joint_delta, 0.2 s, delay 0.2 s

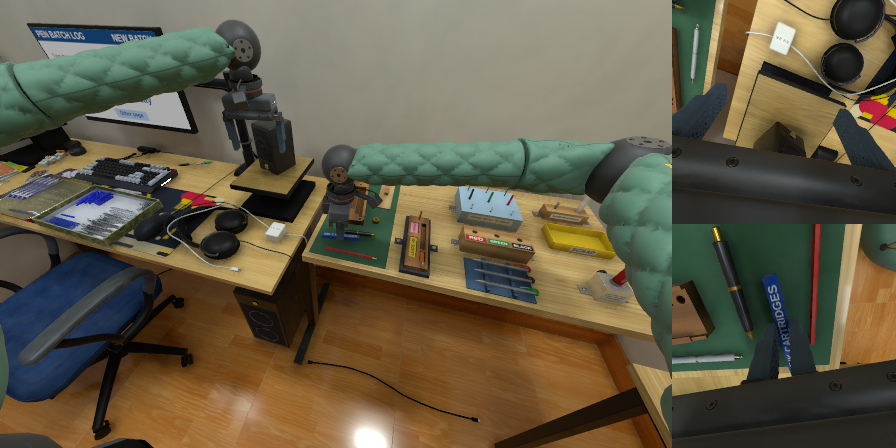R joints 90 24 -96 112 87 -84 -2, 646 64 37, 1 0 -100, -100 0 -1, 12. L joints 102 55 -89 109 99 -98 54, 734 286 235, 0 0 -100, 0 100 0, 110. Torso joints 559. Camera 147 14 523, 74 9 -67, 13 -99 0

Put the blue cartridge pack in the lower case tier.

R518576504529520494187498 L499500500500499501500500 T501
